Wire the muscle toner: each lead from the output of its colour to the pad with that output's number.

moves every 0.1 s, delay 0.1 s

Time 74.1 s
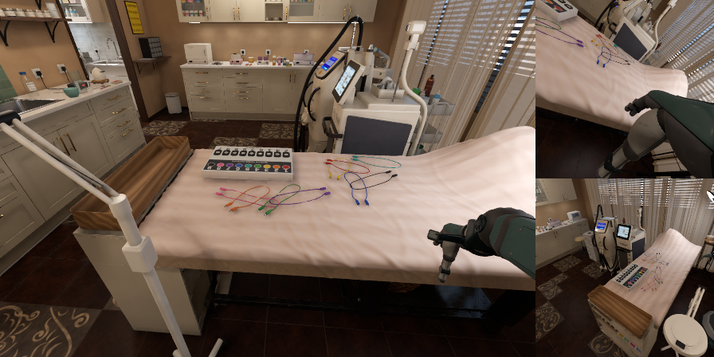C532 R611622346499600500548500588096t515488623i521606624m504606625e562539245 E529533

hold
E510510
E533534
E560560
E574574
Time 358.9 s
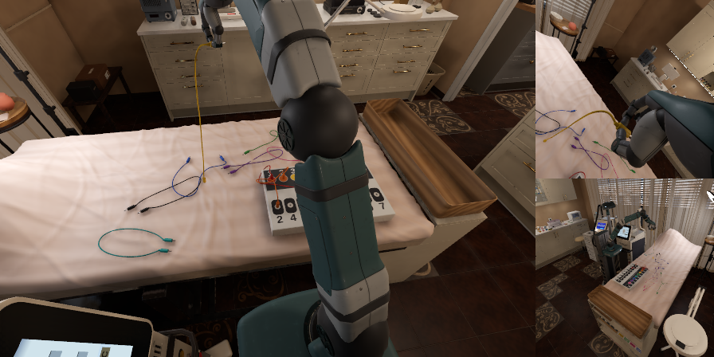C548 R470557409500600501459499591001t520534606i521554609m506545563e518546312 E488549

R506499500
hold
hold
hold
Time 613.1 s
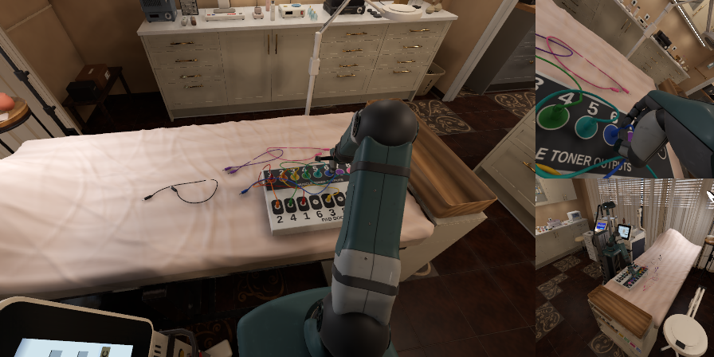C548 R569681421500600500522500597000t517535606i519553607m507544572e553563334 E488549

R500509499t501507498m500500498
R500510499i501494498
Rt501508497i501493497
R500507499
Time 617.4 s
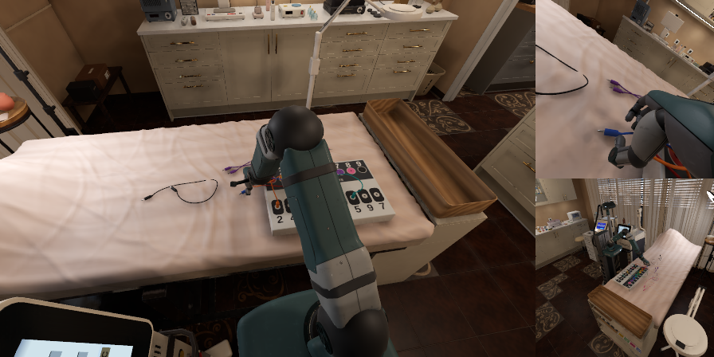C548 R480692403483598497486500599019t517523606i517570607m506544575e514566333 E488549

hold
hold
R500501500501497498500t500502500i500498500m500500499
R499502500501493495500t500506498i500494498m500500497
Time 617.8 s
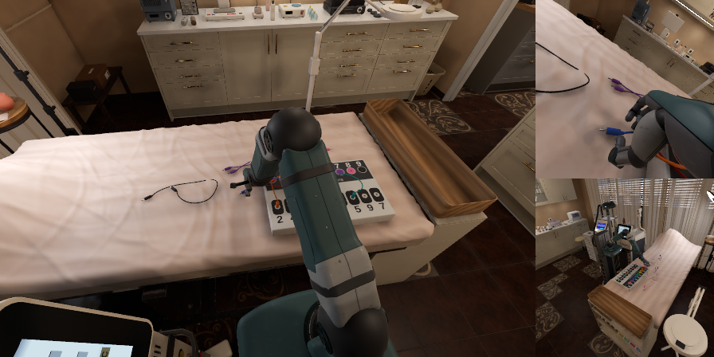C548 R480693404484599498484500599018t517524606i517570607m506544575e513567333 E488549

R498503500501491494500t500503499i500497499m500500499
R498503501502490493500t501507498i501494498m500500498
R498503501502490493500t500498501i500502501m500500502
R499504500502491494500
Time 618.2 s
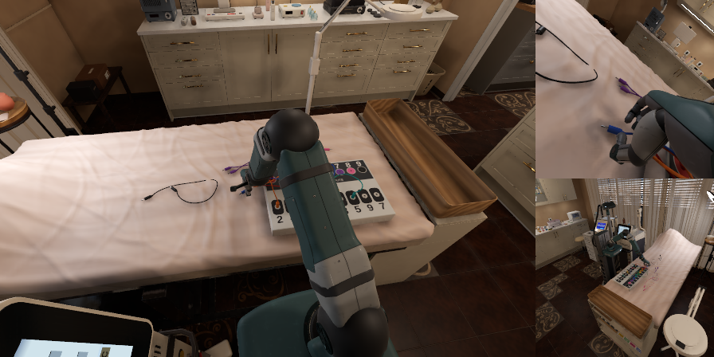C548 R479694404494600499470500595010t518529605i518565606m506544573e512568334 E488549

R499506500502493495500
R499507500501494496500
R499509500
R500509500
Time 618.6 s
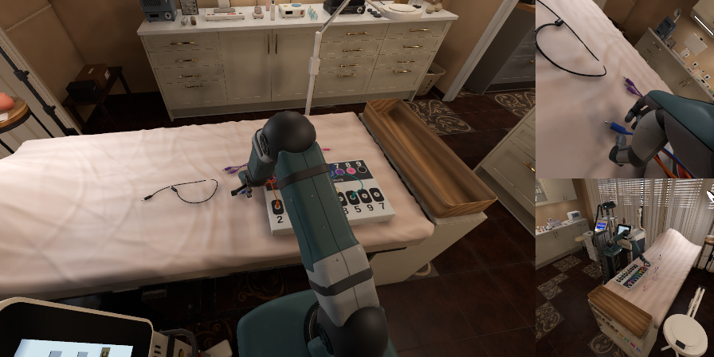C548 R479697404500600500462500593015t517526606i518568607m506544575e512569335 E488549

R500506500
hold
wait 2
Rt500505501i500496501
hold
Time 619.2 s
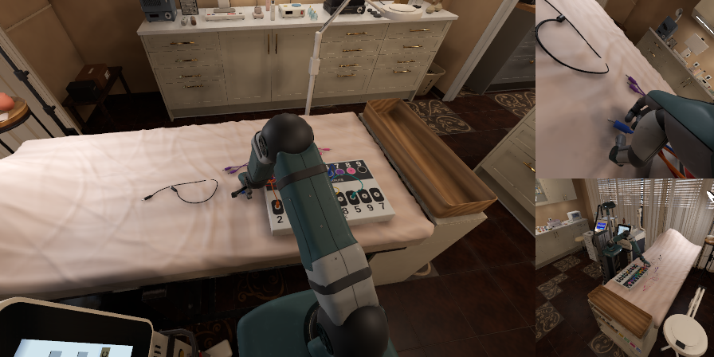C548 R479699404500600500462500593015t517526606i518568607m506544575e511571336 E488549

Rt500504500i500495500
Ri500495500
Rt500501500
Rt500498500i500499500
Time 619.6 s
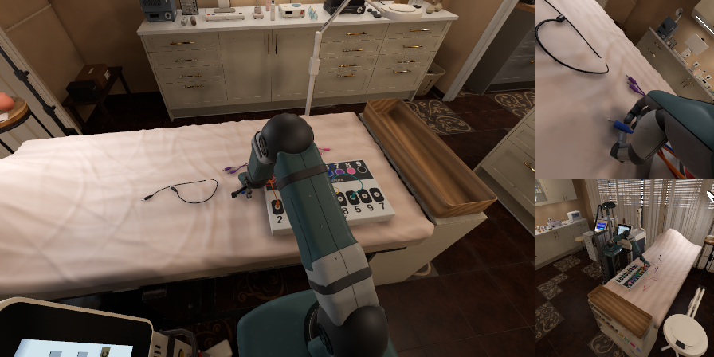C548 R479699404500600500462500593008t517530607i518563608m506544575e511571336 E488549

Rt501501499i501497499m500500499
Rt500502500i500499500m500499500
Rt500502499i500497499m500500499
Rt500502500i500501500m500500501
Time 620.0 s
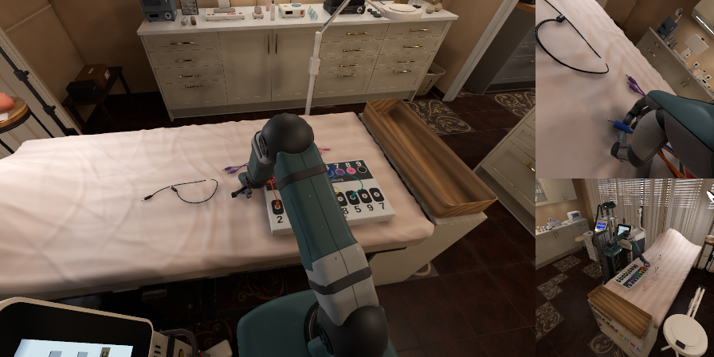C548 R479699404500600500462500593006t518531606i518560608m506544574e511571336 E488549

Ri500501500
hold
hold
hold
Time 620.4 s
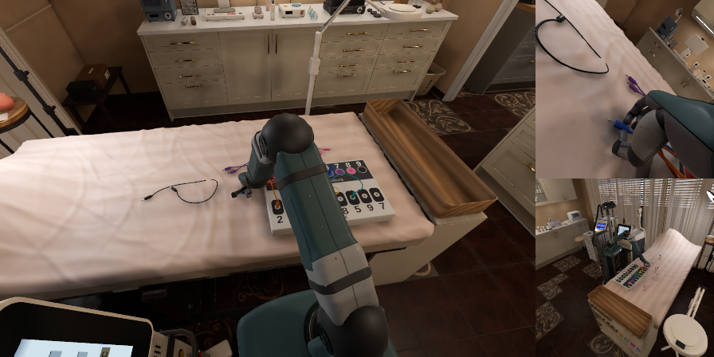C548 R479699404500600500462500593004t518533606i518561608m506544575e511571336 E488549

Rt500504500i500495500m500500499
hold
Rt500504500
Rt500499499i500499499
Rt501502498i501496497m500500498
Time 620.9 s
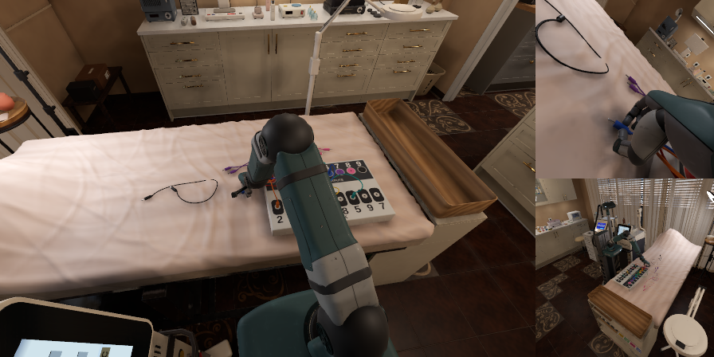C548 R479699404500600500462500593000t517535607i518558608m506543574e511571336 E488549

Rt501506496i501493496m500500497
Rt501507496m500500497
Rt500508496i501492496m500500497
Rm500500497
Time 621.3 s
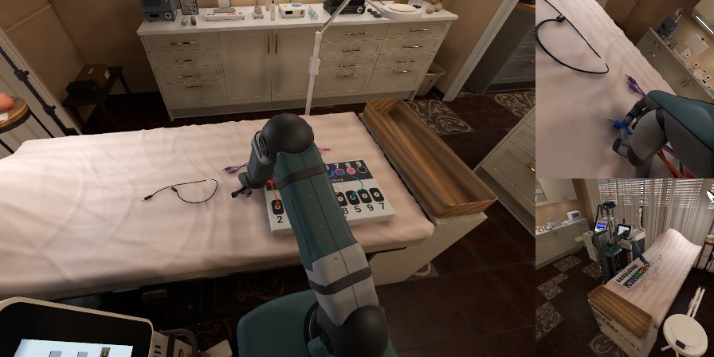C548 R479699404500600500462500593000t518535606i518558608m506544571e511571336 E488549

Rt500508497m500500497
Ri502492496m500500497
hold
Rm500500497
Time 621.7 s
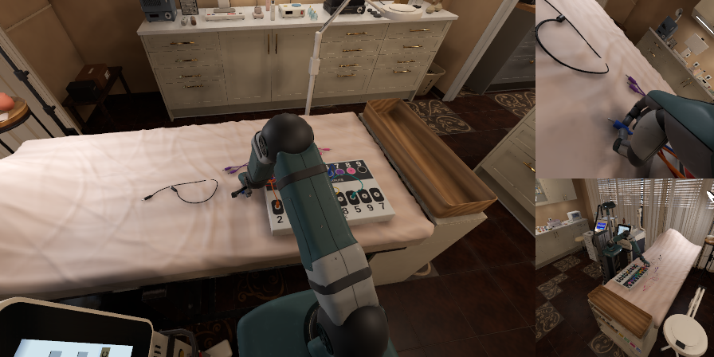C548 R479699404500600500462500593000t518536606i518558608m507544568e511571336 E488549

R500500500501497498500t501513493i502486492
R500500500503492495500t502520487i503480486m500501498
R500499500504489493500t503521486i504479484m500501498
R500499500504488493500t503522485i504478483
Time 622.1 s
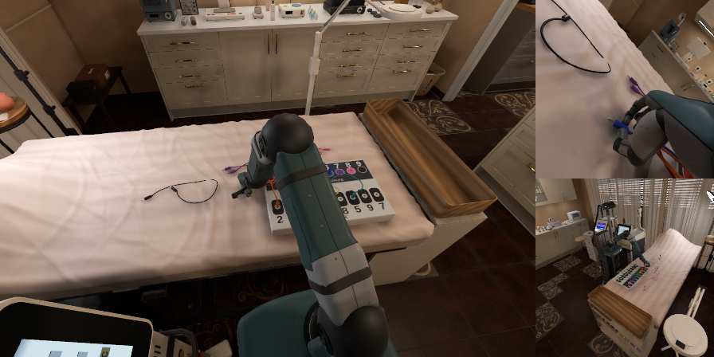C548 R479699404503600502457500590000t518536606i520557608m507544565e511571336 E488549

R500495500503491494500i504479484
R500487499502495497500
R504477499502497498500
R510468498502496497500
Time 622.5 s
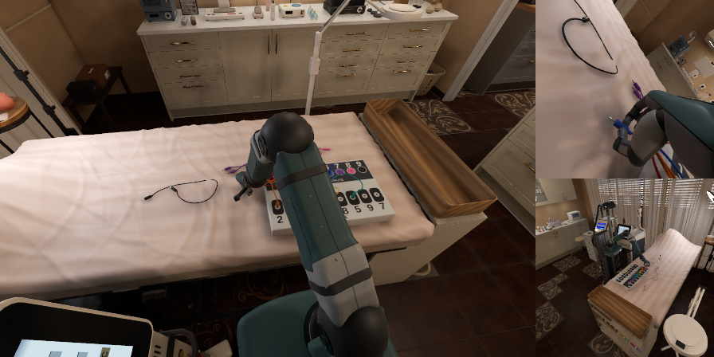C548 R480696404511599508446500584000t518537606i519557608m507545563e511569334 E488549

R516462496503494495500
R521456496505493493500
R523453496506492492500
R524453495506492492500
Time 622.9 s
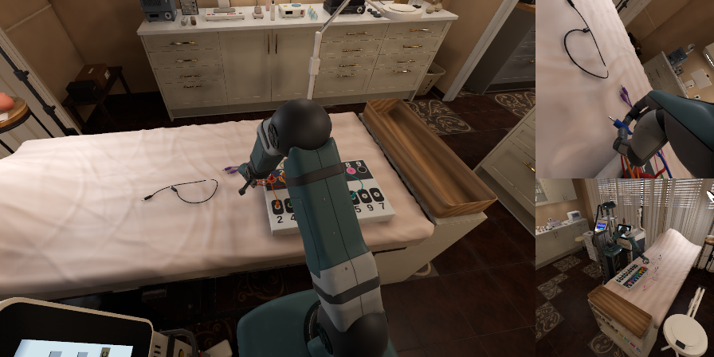C548 R486680403517597515439499579000t519537606i519557608m507545563e516557326 E488549

R526454495506493492500
R528456495507493492500
R532460494507494491500
R537465493508495491500
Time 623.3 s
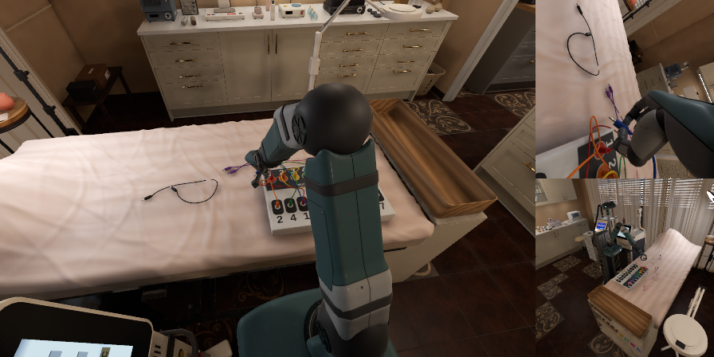C548 R499658401527592529429499571000t519537606i519557608m507545563e526542309 E488549

R543477492509497491500
R548494492509499491500
R550508491508501491500
R550517488508502492500
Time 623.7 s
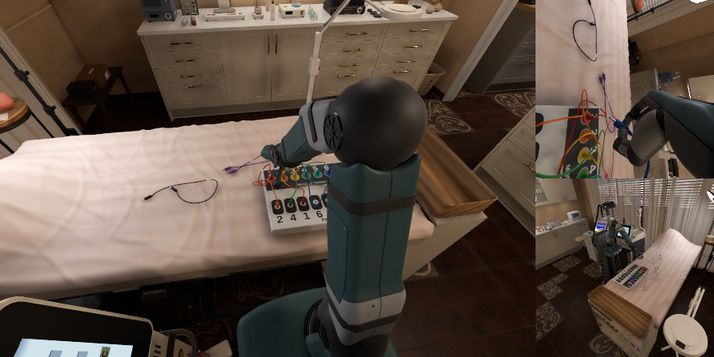C548 R515650398536584540426499568000t519537606i519557608m507545563e531538302 E488549

R549521485508503492500
R548522483507504492500
R546521481507505493500
R544522478507505493500
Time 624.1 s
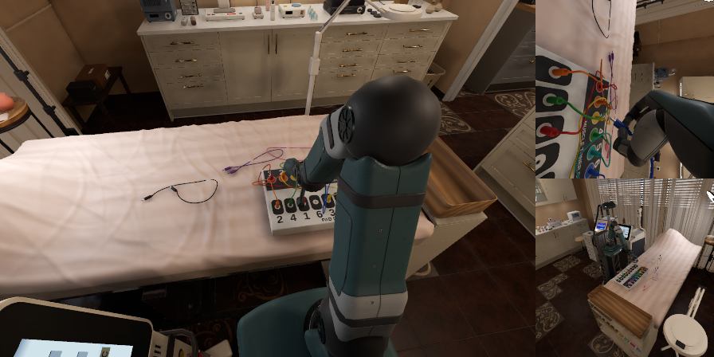C548 R535658392547574548429499570000t519537606i519557608m507545563e536540305 E488549

R538524480506504493500
R529526486504504494500
R519525491
R509521496
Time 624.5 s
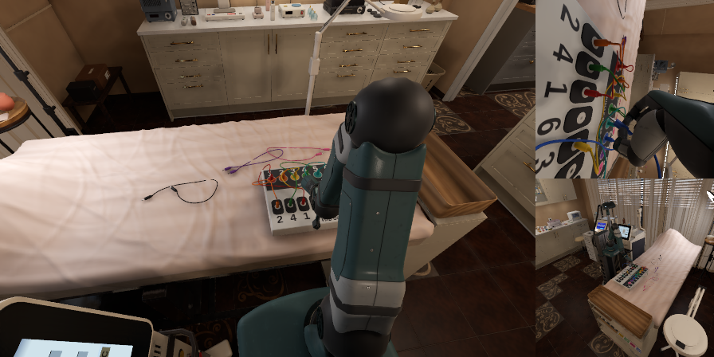C548 R551668384556565551434499575000t519537606i519557608m507545563e541545315 E488549

R502514499
R500507500
hold
R501499500501500500500
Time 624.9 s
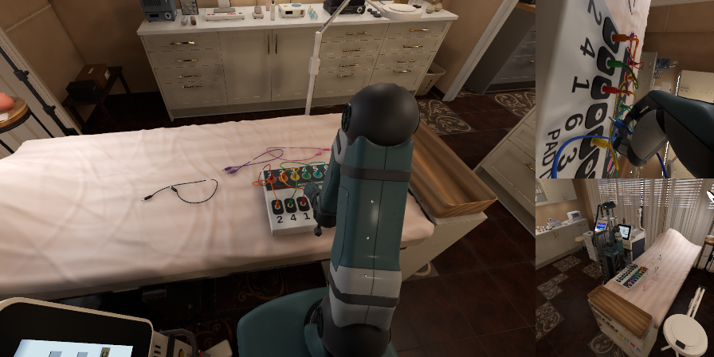C548 R553674383558564550434500575000t519537606i519557608m507545563e543550322 E488549

hold
R500500500
hold
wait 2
R501507502499500500500
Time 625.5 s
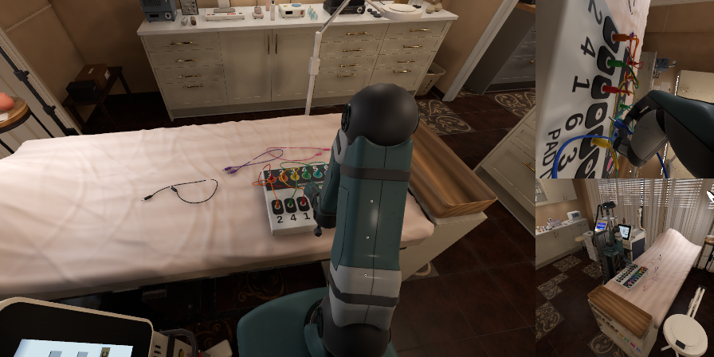C548 R553674383558564551434499576000t519537606i519557608m507545563e543550322 E488549

R501513503
R501514505
R501511505
R501508505
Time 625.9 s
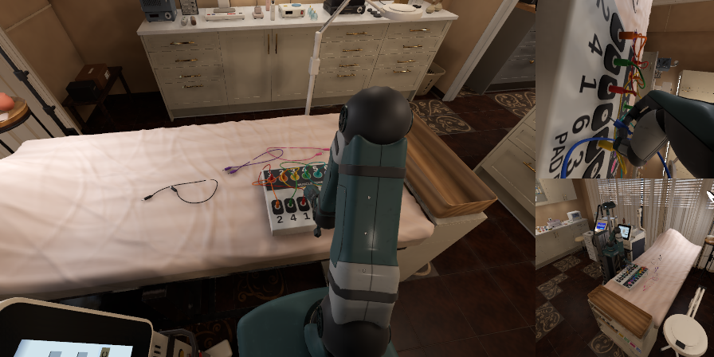C548 R554679385558564550435500576000t519537606i519557608m507545563e543555327 E488549

R501505505
R501502503
hold
R500501501500500500500
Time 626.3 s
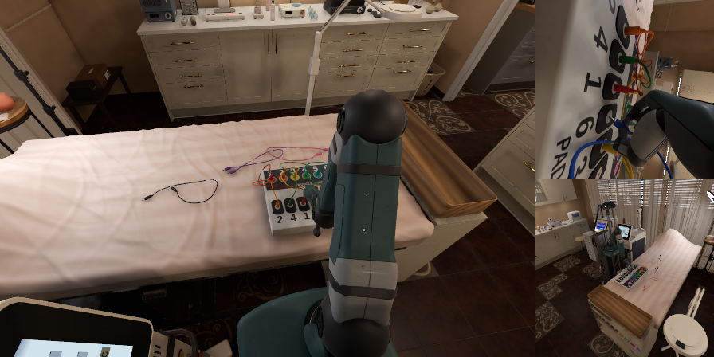C548 R554681386558564550435500576000t519537606i519557608m507545563e543556329 E488549

hold
hold
R501500500
hold
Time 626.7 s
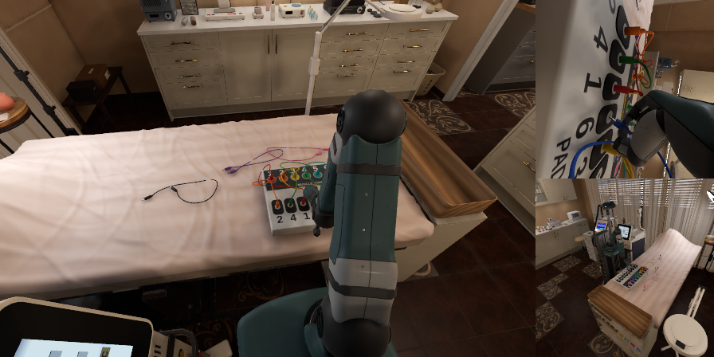C548 R554681386558565550435500576000t519537606i519557608m507545563e543556329 E488549

hold
hold
R501502502t501520487m500501499
R501504502t501516490i504483488
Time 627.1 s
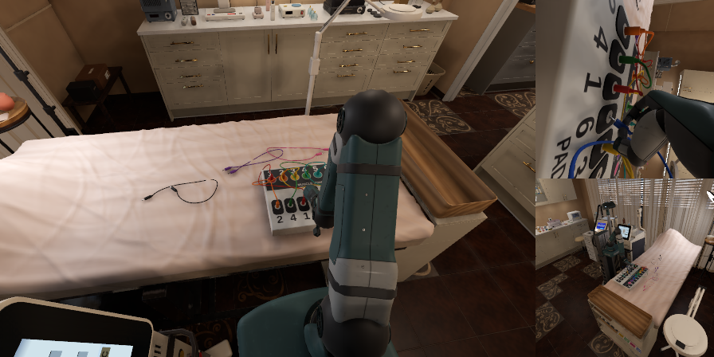C548 R554681386558564550435500576000t519537606i519557608m507545563e543556329 E488549

R499502500t500512493i503486491
R496500497500499500500t500509496i502489493
R495498495t500507497i502491494
R494498495500498500500t501507497i501493496
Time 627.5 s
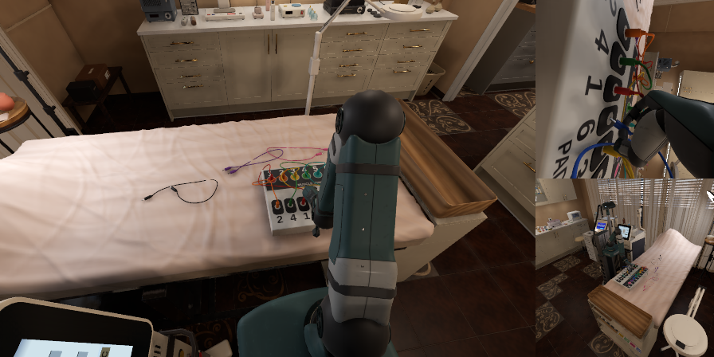C548 R553681386557565550434500575000t517536606i518557608m507546562e543556329 E488549

R494499495t501506497
R494499494500498500500i501494497
Rt501505498
hold
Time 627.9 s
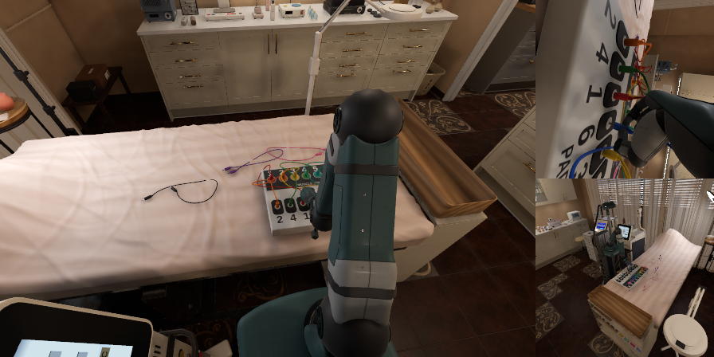C548 R550680384557564552433500574001t517536606i518557609m507546562e542555328 E488549

R500500500500500500500i501495497
hold
Rt501504498m500499501
hold
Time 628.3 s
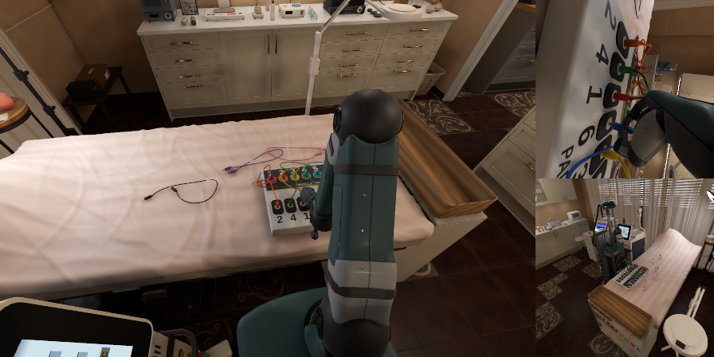C548 R550680384557564551433500574001t517535606i518557609m507545563e542555328 E488549

hold
R497500498500499500500t501506497i501493496m500500501
R496501496t502514493i503487492m500500502
R497503497t503521487i505480486
R499504498t503524484i505478483m500500501
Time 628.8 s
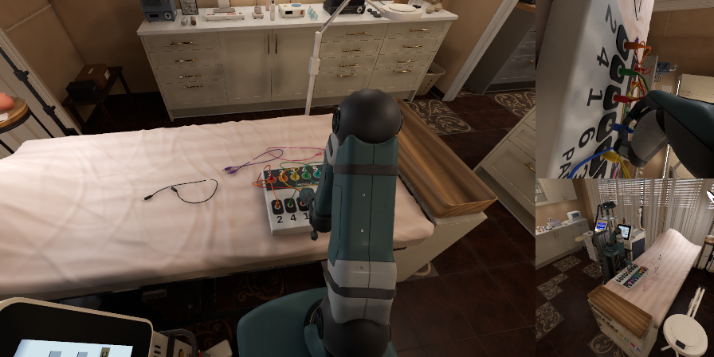C548 R550680383556564552432500573000t517536606i518557609m507545564e541555328 E488549

R499505499t504523484m500500499
R499505499t504523484
R499504499i505477482
R499504499m500500499
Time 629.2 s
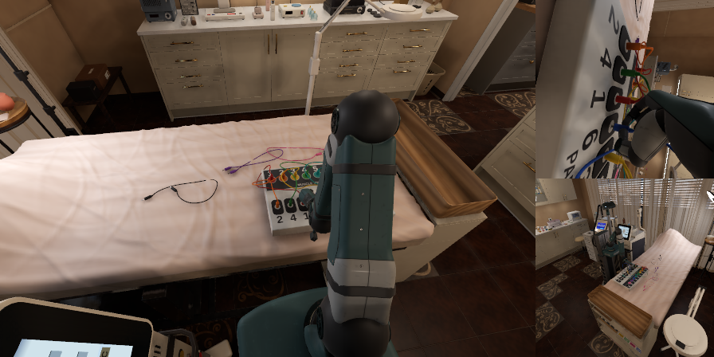C548 R549682383556564552432500573000t516536606i518558609m507545564e541557329 E488549

hold
R500503499
hold
hold
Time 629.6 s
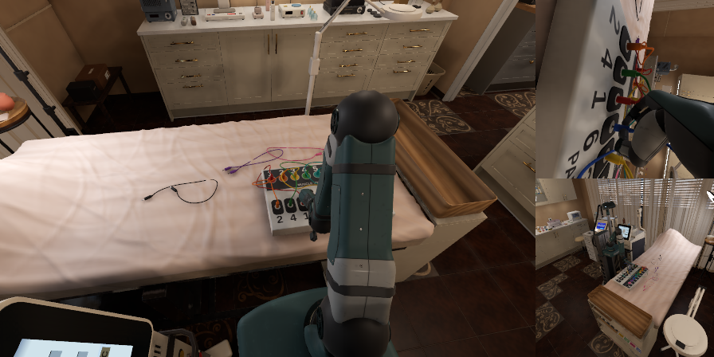C548 R549682383556565552432500573000t516536606i519558609m507545563e541557330 E488549

hold
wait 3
R500502500
R500501500500500500500t504520487i504480485m500500501
R500500500t503508496i502492493m500499505
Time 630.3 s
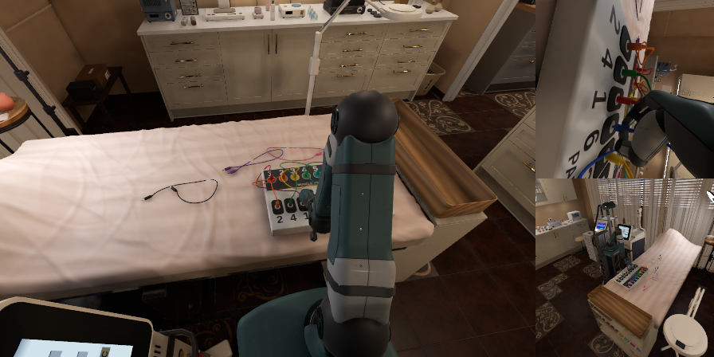C548 R549682383556565552432500574000t516536606i519558609m507545563e541557330 E488549

R500500501499500500500t502497500i500503498m500500506
R501498501497502503500t502493501i499507498m500498509
R502496501494505507500t501492501i498507499m499499509
R503494502492508510500t500494500i498507500m499500509
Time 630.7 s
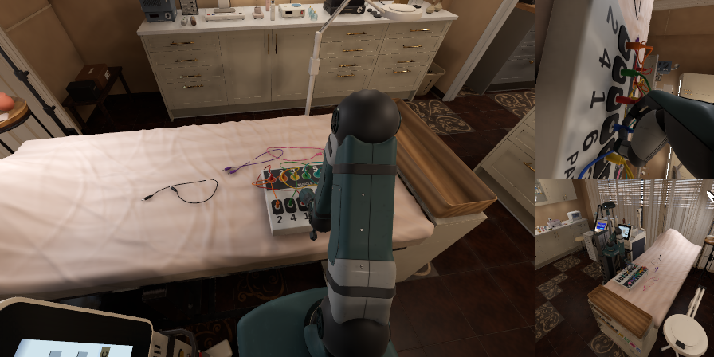C548 R550682383555568548434500575005t518532607i518562607m507543570e541554327 E488549

R503493503491509511500t499498499i499502500
R503493503492510511500t500501499m500502504
R503493504492511512500t500501500i500498501m500502503
R503494504493512512500
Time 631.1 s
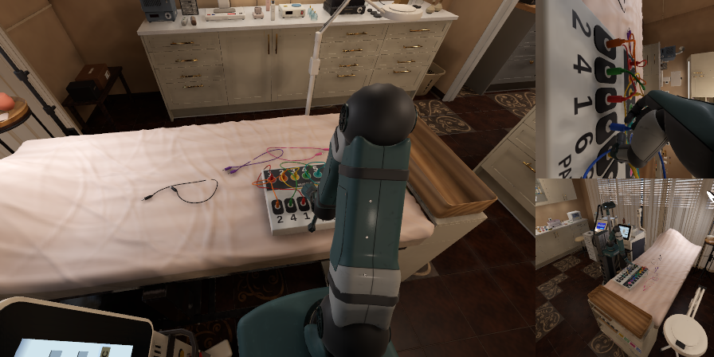C548 R550680383549580534443500582010t518529606i517566607m506543576e542550322 E488549

R502496503493512512500
R502497502494513512500m500501501
R502498501495513512500m500501500
R501498501495513511500
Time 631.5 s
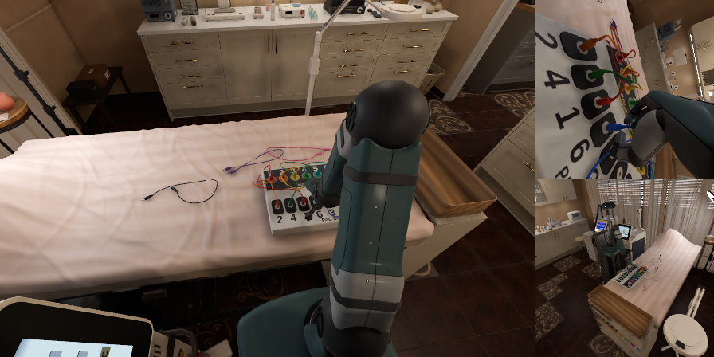C548 R551679383539590518459500591009t518530607i517564608m506544577e543547318 E488549

R501499501496513511500m500500499
R501500501497514511500m500500499
R501500501498514511500m500500499
R500499500498514511500m500500499
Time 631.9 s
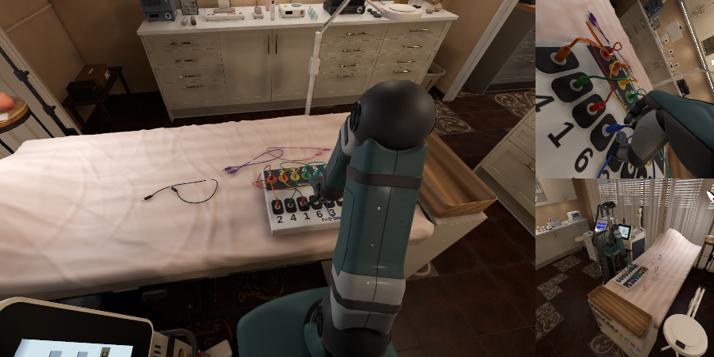C548 R551678383525597506478500598009t518530607i517564608m506544576e544546316 E488549

R500499499498514511500
R501500500499514510500
R501500500500514509500
R501500500501512508500
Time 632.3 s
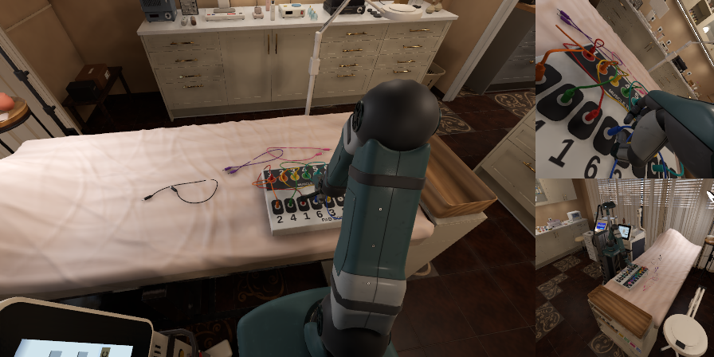C548 R550678383510600500499500600009t518530607i518564608m506544575e544546316 E488549

R500500499501509506500
R500500500500505504500
R500500500m500499500
R500500500500500500500
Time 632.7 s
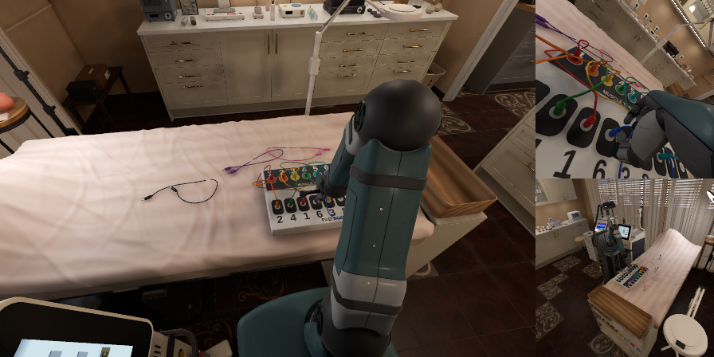C548 R550678382500600500513500599009t518530607i518564608m506544574e545546316 E488549

hold
hold
Rt500505500i501494500
hold
R500501500i501494500
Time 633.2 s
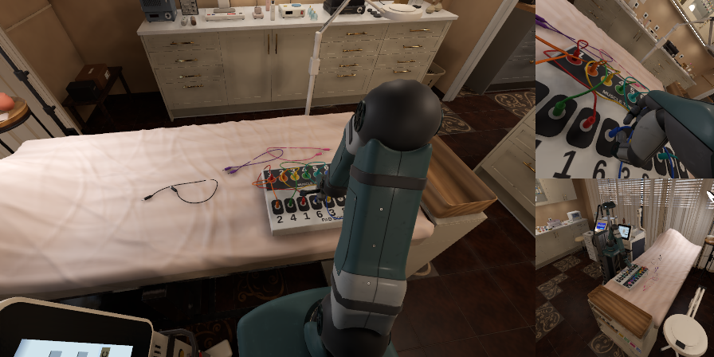C548 R550678382500600500513500599005t518532607i518561609m506543574e545546316 E488549

Ri501494500m500501500
R500501500t500501500i501494500
R500501500t500502500i501494499
R500502500t500503499i500499499
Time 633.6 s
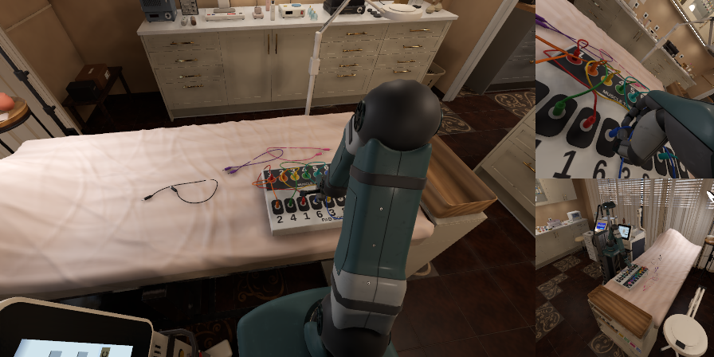C548 R550678382500600500513500599000t518535607i519554609m506544574e545546316 E488549

R500504500t500503500
R500505500t500504500
R500505500t500500501
R500506499t501507496i502491495m500500499
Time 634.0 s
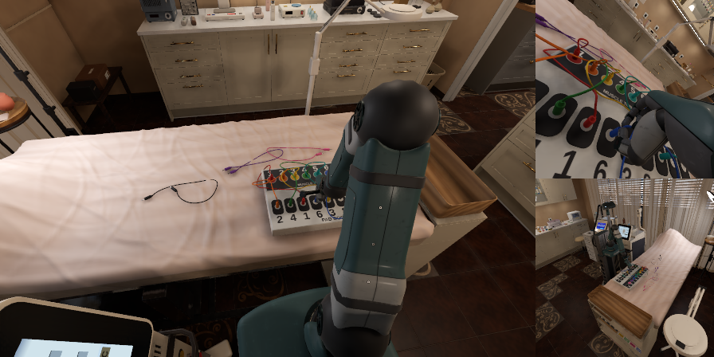C548 R550679383500600500513500599000t518538606i519555608m506544574e545547317 E488549

R500507499t502515490i503483489m500500497
R500507499t503522484i504478483m500500497
R499508499m500500497
R500508499i504478484m500500497
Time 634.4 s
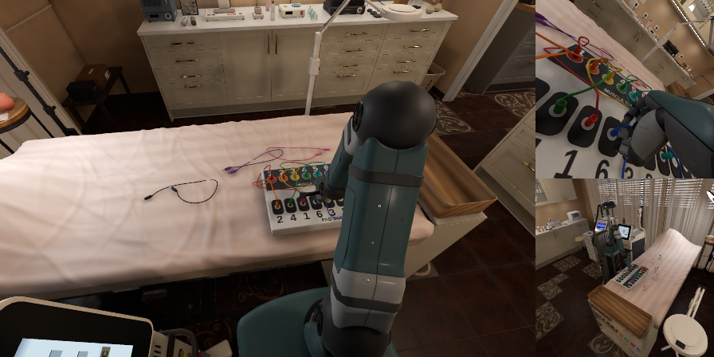C548 R550681383500600500513500599000t517537606i519555608m506544571e545547318 E488549

R500508499m500500497
Rm500500497
hold
Rm500500497
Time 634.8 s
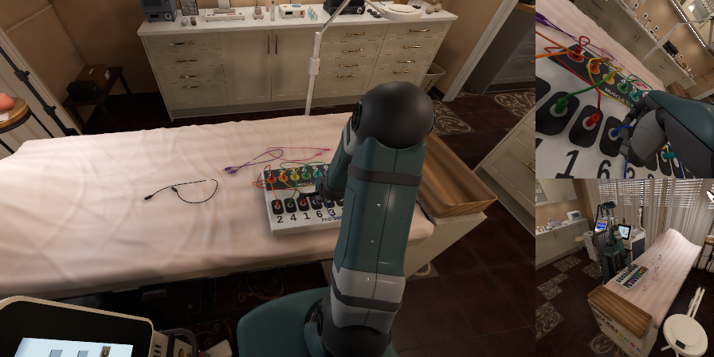C548 R550681383500600500513500599000t517537606i519554608m506544567e545548319 E488549

hold
hold
Rm500501497
hold
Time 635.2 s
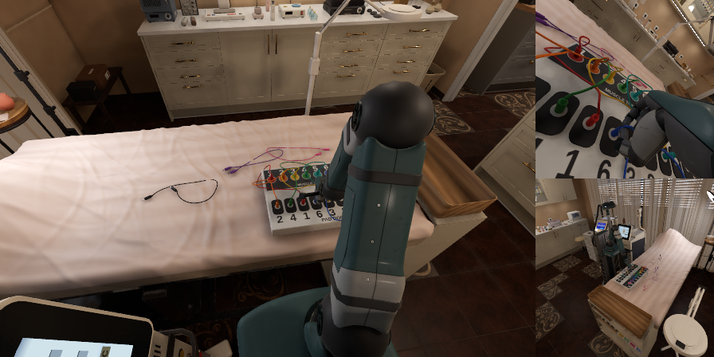C548 R550681383500600500513500599000t517537606i519554608m506545565e545548319 E488549

hold
hold
R501505500t504521485i505479485m500499501
R501502501500500500500t503513492i503489492m500499504
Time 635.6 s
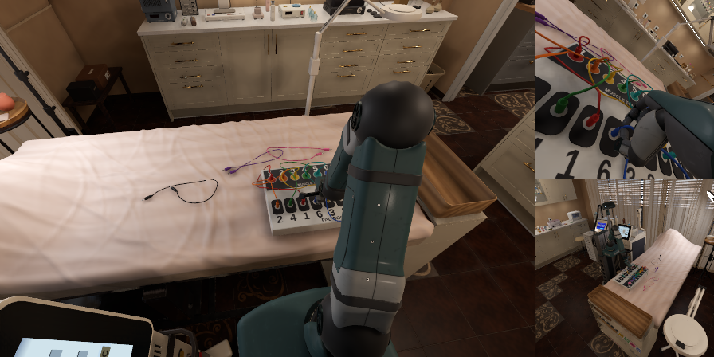C548 R550681383500600500513500599000t517537606i519554608m506545562e545548319 E488549

Rt501498498i500504498m500499506
Rt500490500i498514500m500499509
Rt500490500i498516501m500499508
R500499500t500489502i499512502m500500507
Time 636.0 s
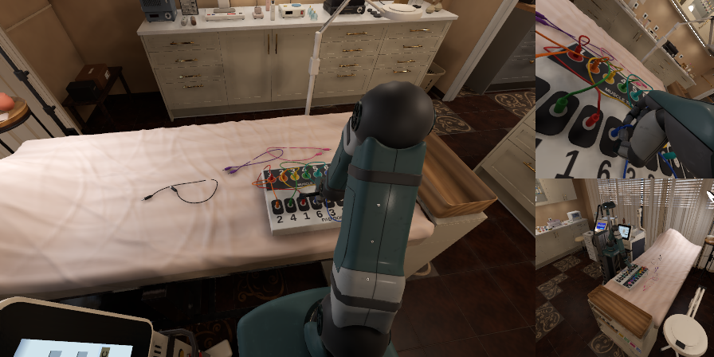C548 R550681383500600501513499599006t517532605i518562607m506544570e545548319 E488549

R500497500t500495501i500504500m500500506
R500496500
R500491500i500499500
R500486500t500501500
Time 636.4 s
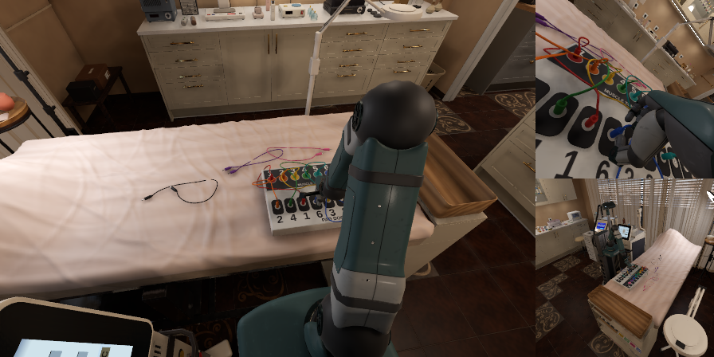C548 R550679383500600500513500599016t517525606i517569608m506543577e545547317 E488549

R497481502m500501499
R493478504500499501500m500500498
R485474509500498501500m500500498
R477472513500497502500
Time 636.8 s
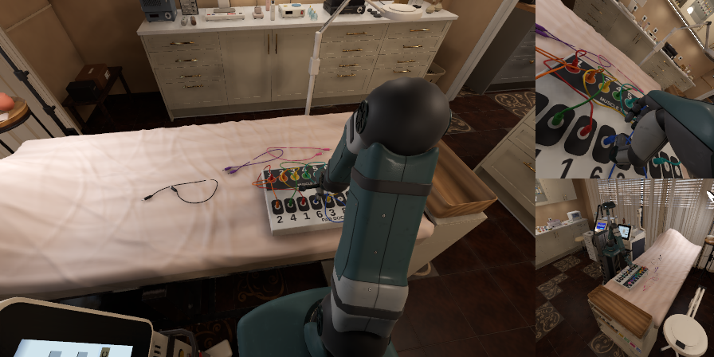C548 R546670385499600501511499599015t517526606i517569608m506544575e543542310 E488549

R466479519500495503500
R459490523500494503500
R456498525500493503500
R454500525500493503500
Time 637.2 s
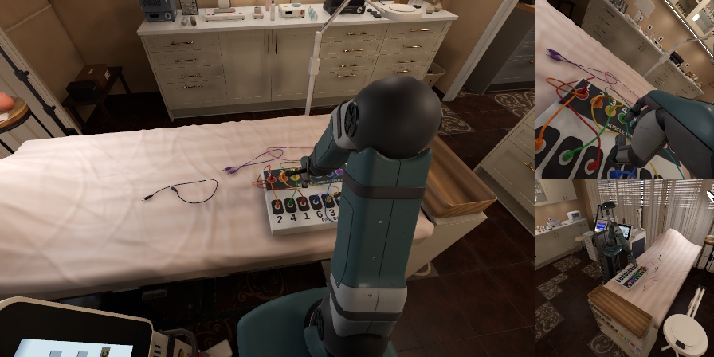C548 R533664392496600500505500600015t517526606i517569608m506544575e539541309 E488549

R453500524500494503500
R454500525500494503500
R454500525500494502500
R454500524500495503500
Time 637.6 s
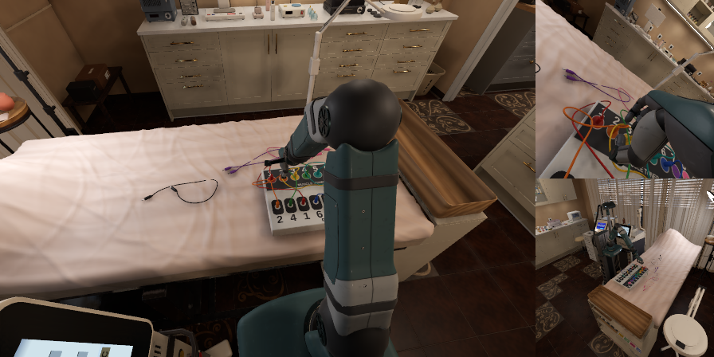C548 R514664403493600499495501600015t517526606i517569608m506544575e532546316 E488549

R454500524501496503500
R454500524501496503500
R455501524500496503500
R455501524500497503500
